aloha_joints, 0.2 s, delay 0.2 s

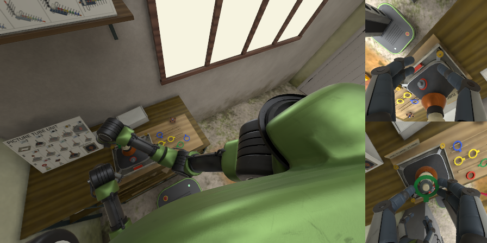R joints -46 22 101 7 -83 152, 484 177 1084, 19 -8 -98, -32 -95 2, 42, tips 0 -30 145, 12 30 146, -12 28 146. L joints 1 -24 135 -24 -78 -143, 348 271 983, 0 -1 -100, 76 65 0, 46, tips 0 31 145, 12 -31 147, -12 -31 146. Torso joints 739. Base. Camera 94 -28 1730, 47 -23 -85, -43 -90 0
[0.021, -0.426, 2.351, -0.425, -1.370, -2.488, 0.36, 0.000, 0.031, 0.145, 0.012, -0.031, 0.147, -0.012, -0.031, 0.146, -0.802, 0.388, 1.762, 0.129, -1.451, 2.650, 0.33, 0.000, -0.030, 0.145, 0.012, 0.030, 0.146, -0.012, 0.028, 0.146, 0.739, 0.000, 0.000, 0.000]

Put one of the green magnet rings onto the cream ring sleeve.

[0.021, -0.426, 2.351, -0.425, -1.369, -2.488, 0.36, 0.000, 0.032, 0.145, 0.012, -0.031, 0.147, -0.012, -0.031, 0.146, -0.803, 0.363, 1.739, 0.129, -1.401, 2.644, 0.22, 0.000, -0.020, 0.143, 0.012, 0.021, 0.144, -0.012, 0.019, 0.144, 0.739, 0.000, 0.000, 0.000]
